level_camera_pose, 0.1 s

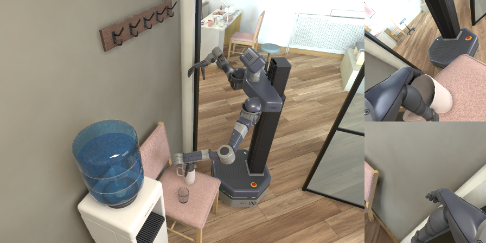R 97 844 1621, -19 97 -16, -98 -17 11, 96, tips 15 -12 123, 21 106 124, 4 106 125, -13 107 122, -28 104 102. L 33 1302 1100, 0 100 0, -50 0 -87, 94, tips 15 9 124, 21 -104 125, 4 -96 126, -12 -95 122, -28 -96 107. Camera 1873, -1 62 79, 100 2 0
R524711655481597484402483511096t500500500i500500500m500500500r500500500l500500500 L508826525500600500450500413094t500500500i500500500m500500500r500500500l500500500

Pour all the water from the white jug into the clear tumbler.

L508826525500600500450500413077t501479503i498514503m501511499
